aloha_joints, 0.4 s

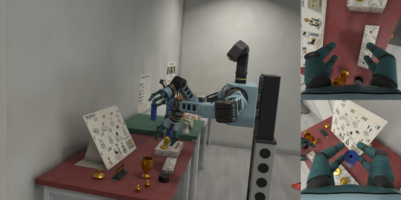R joints 56 24 -44 111 48 -74 107, 549 21 306, 58 58 -57, 71 -70 1, 27, tips 19 -22 131, 19 21 131, -19 23 131, -19 -23 131. L joints 53 86 -61 133 -104 61 -122, 421 252 147, 35 -24 -91, -93 -19 -31, 70, tips 19 43 131, 19 -43 131, -19 -43 131, -19 43 131. Torso joints 642. Base. Camera 120 1843 587, 24 -96 -14, -97 -25 6
[0.925, 1.494, -1.071, 2.326, -1.815, 1.071, -2.132, 0.63, 0.019, 0.043, 0.131, 0.019, -0.043, 0.131, -0.019, -0.043, 0.131, -0.019, 0.043, 0.131, 0.974, 0.419, -0.771, 1.942, 0.844, -1.287, 1.875, 0.24, 0.019, -0.022, 0.131, 0.019, 0.021, 0.131, -0.019, 0.023, 0.131, -0.019, -0.023, 0.131, 0.642, 0.000, 0.000, 0.000]

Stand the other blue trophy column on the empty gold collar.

[0.927, 1.495, -1.069, 2.327, -1.813, 1.073, -2.132, 0.63, 0.019, 0.044, 0.131, 0.019, -0.043, 0.131, -0.019, -0.043, 0.131, -0.019, 0.043, 0.131, 0.993, 0.351, -0.848, 2.142, 0.775, -1.415, 2.067, 0.24, 0.019, -0.022, 0.131, 0.019, 0.021, 0.131, -0.019, 0.015, 0.129, -0.019, -0.016, 0.129, 0.641, 0.000, 0.000, 0.000]
